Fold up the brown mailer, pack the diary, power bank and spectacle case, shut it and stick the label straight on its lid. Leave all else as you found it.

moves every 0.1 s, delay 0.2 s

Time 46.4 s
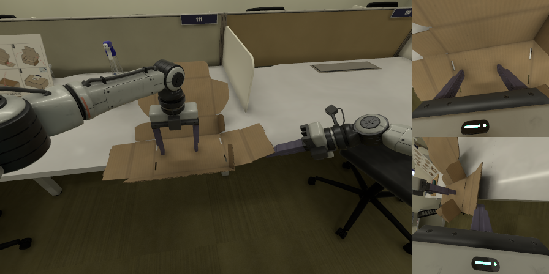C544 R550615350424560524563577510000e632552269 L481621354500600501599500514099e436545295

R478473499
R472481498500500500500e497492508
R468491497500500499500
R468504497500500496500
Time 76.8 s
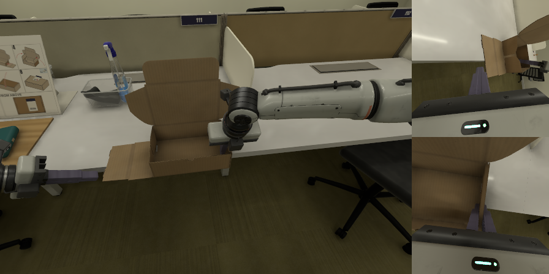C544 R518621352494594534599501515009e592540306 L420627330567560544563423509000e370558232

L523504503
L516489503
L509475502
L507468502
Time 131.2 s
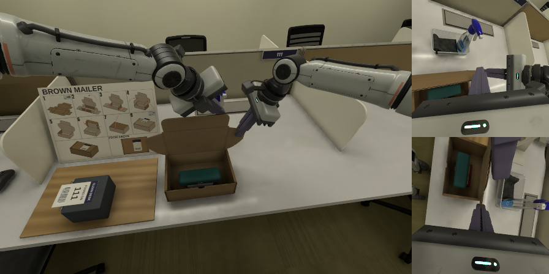C544 R530615368466593515486479597002e601542301 L515591362545574549581443512000e429512288

L504523475e498504501
L503529479e495517506
L502532486e497520507
L501530490e500519507
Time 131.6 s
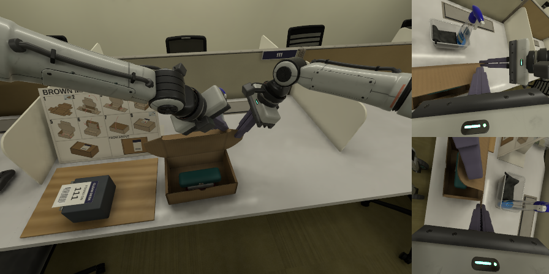C544 R529615367466593515485478596002e602543301 L517598354545573551581443511000e428512288

L502518483e497510503
L503502475e493499498
L503487477e494490495
L502479484500500500510e496483493
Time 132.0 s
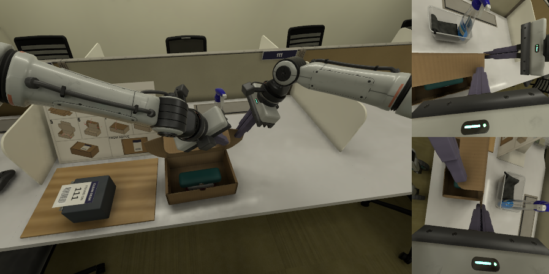C544 R529615367466593515486479597002e602543301 L518604347545574549581443511000e427517289

L497478489500503502506
L490480492501506504510
L479486495503511507500
L469493497505516510512
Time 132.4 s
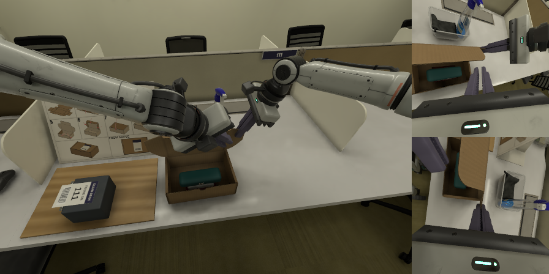C544 R530615368466593514486480597002e601543302 L516595341545575548583445507010e424508285

L460495498507520513500
L455495497508522514500
L451495497508524516513e454514483
L448496497509526518500e446533484
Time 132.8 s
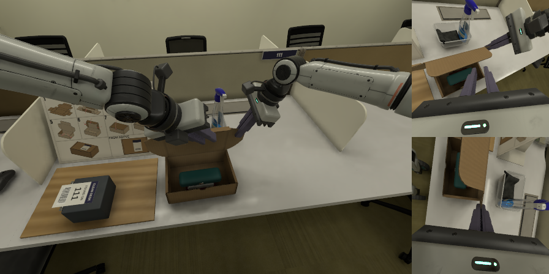C544 R530615368466593514486480597002e601543302 L500592340544578543590461478022e414502277

L446498499509528518508e451535483
R500500501501500500500 L447501504509531519500e462536486
L450504510509534520500e473537491
L454511519508536520500e487535500
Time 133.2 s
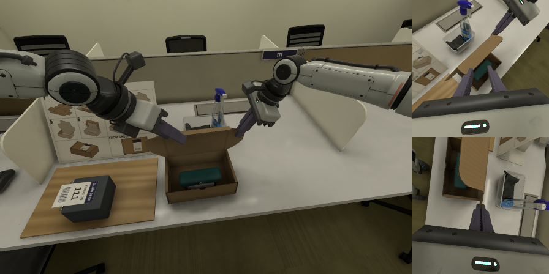C544 R530615368466593515486480597002e601543302 L477591339540584537578490439043e393516270

L459517526508538520500
L467523529507536519500
R500500500 L476526529506532516503
L488528523504521511500
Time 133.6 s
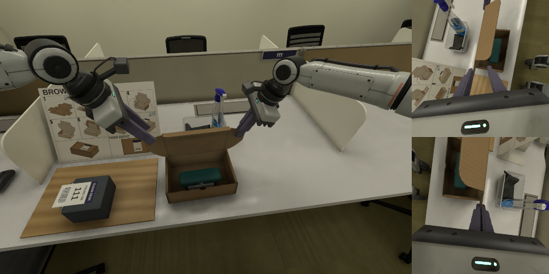C544 R530615368466593515486480597002e601542301 L459597349532591526534515407043e392528272

L500530515502509505500
L507530511502502502500
L508528508501500501460e511510509
L505518505501500501460
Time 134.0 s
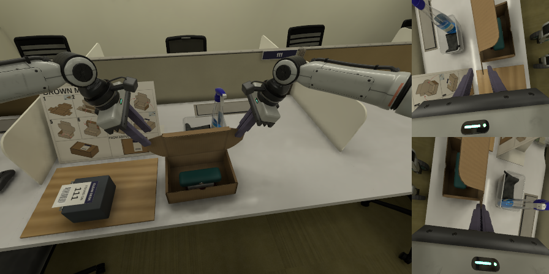C544 R530615368466593515486480597002e601542301 L457610356528593523514520403046e398535279

L502506502501500500460
L500501500501500500460
L500500500500500500461
hold
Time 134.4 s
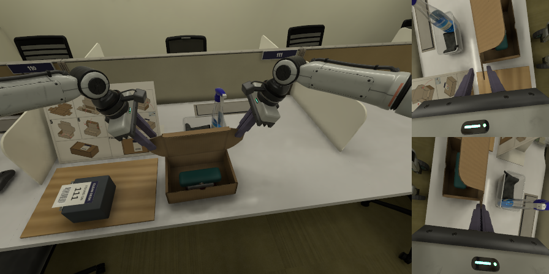C544 R530615368466593515486480597002e601543301 L459615358528593524514521403017e400536280

hold
hold
hold
hold
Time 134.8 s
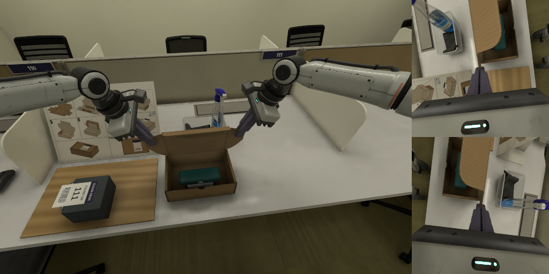C544 R530615368467593515486479597002e601542301 L459615358528593523513520403002e400536280

R499501497500510503500 L501500497501489498500
R499502493500521505500 L503500494501478495500
R498502491500526506500 L504500492501474495500
R498502491499526506500 L505500492501474495500e495490495
R497502492498525505500 L505501493500474494500e498489497
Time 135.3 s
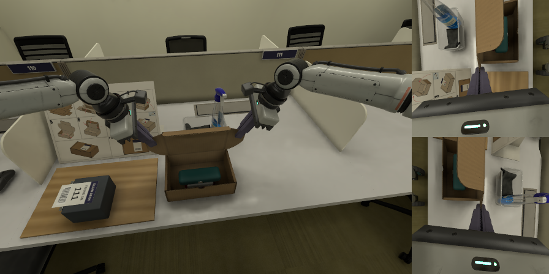C544 R530615366466591522508479597002e607542298 L459615356526592530534521408002e397535278

R496502492498525505500 L506501494500475494500
R495502492498525505500 L507501494500475494500
R495503493498525506500 L508501494500474495500
R494502493498525506500 L508500495500474495500
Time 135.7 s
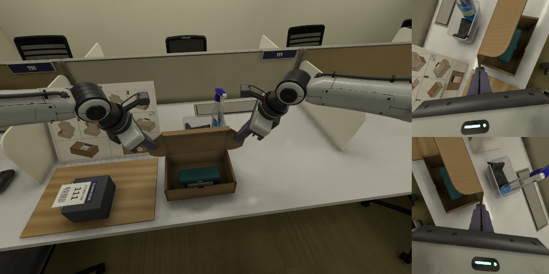C544 R529615363470589534546482587002e609542296 L461616353520589541568518429002e396531277

R494502493499526505500 L508501496500475494500
R493502494499526505500 L508501497500475494500
R492502495498525506500e488503508 L509501497500475495500e515503511
R492502496499525506500e486503509 L509500498500474495500e518500512
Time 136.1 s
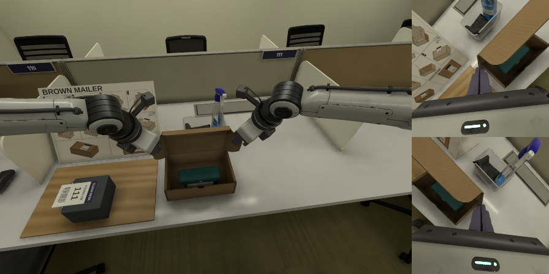C544 R527616360478587543577489563002e607544298 L464616351510587548591511461002e399532280

R492502495500525506500e485505509 L509500498501475494500
R492503495501524506500 L509502497503475494500
R493505494504523506500 L509503496506476495500
R496509490511518507500 L508508492513483497500
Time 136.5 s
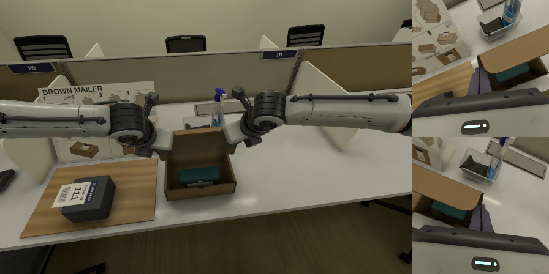C544 R523616358488586550596497529002e601545301 L468616350498586551600504498002e407534284

R499514486518511506500 L505512487519490499500
R500517484523505505500e501518497 L503516485523495501500e512526506
R502519485525502504500e500535491 L503517486525498503500e517532506
R502521487525500503500e498545487 L502519487525500504500e521538506
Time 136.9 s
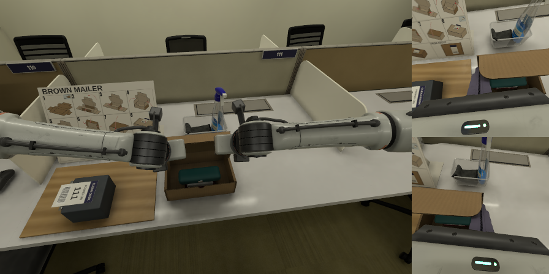C544 R522620353493572569600504507002e599553301 L470620346488573568598497521002e412543287

R503520488523499502520e495541488 L502518488523501504500e522539502
R501513492514499500500 L502511493514501503500e516524501
Le505508500
hold
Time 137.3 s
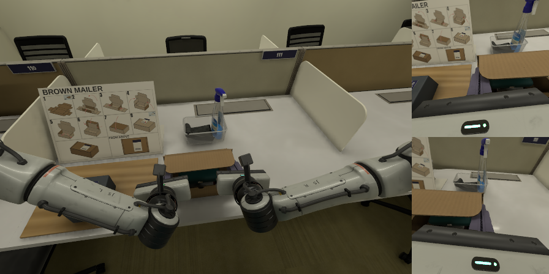C544 R523628348489543590599506509002e598570297 L471628340485543589598495519002e420557289

hold
R500500501500500500500
R501500501
hold
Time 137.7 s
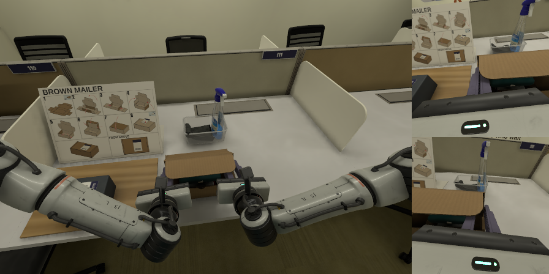C544 R522629347489542590599506509022e598570297 L471629340485543589598496519002e420558289

hold
R502494487
R504488474
R506488474
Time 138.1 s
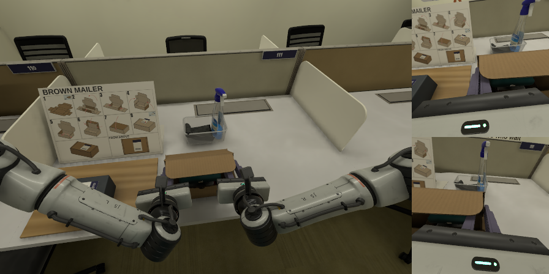C544 R523628345489542590599506509022e598570296 L471629340485543589598496519002e420558289

R508491482e506497498
R514495492
R520498501500499499500
R522500507498495496500
